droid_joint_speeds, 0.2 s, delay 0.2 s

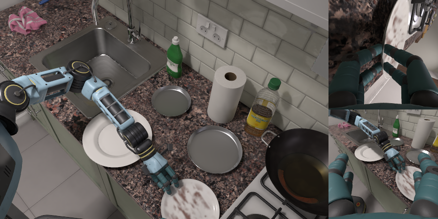R joints 46 34 -32 90 120 -77 28, 489 -45 257, -14 96 -23, 99 15 1, 112, tips 19 -66 131, 19 66 131, -19 66 131, -19 -66 131. L joints 40 59 -62 105 -122 27 5, 563 159 41, 62 -52 -59, 45 -38 81, 0, tips 18 6 130, 19 -7 130, -19 -7 130, -19 5 130. Torso joints 771. Camera 569 -248 1023, -5 60 -80, 99 11 1

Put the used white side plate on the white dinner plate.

[0.00, 0.00, 0.00, -0.01, 0.00, 0.00, 0.00, 0.00, 0.000, 0.000, 0.000, 0.000, 0.000, 0.000, 0.000, 0.000, 0.000, 0.000, 0.000, 0.000, -0.13, 0.05, 0.16, 0.09, -0.07, -0.15, 0.06, 1.00, 0.000, 0.000, 0.000, 0.000, -0.008, 0.013, 0.000, -0.009, 0.009, 0.000, 0.000, 0.000, 0.000]
